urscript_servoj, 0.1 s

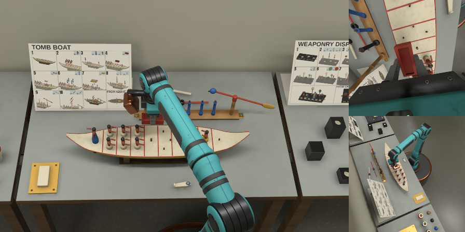R joints -14 -15 105 0 90 -65, 484 105 191, 0 0 -100, -98 19 0, 37. Camera -588 331 1696, 57 -17 -81, -22 -97 5
servoj([-0.2438, -0.2676, 1.8297, 0.0011, 1.5791, -1.1371])
rq_move(168)

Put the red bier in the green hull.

servoj([-0.1271, -0.3481, 1.9234, -0.0056, 1.5680, -1.2534])
rq_move(192)
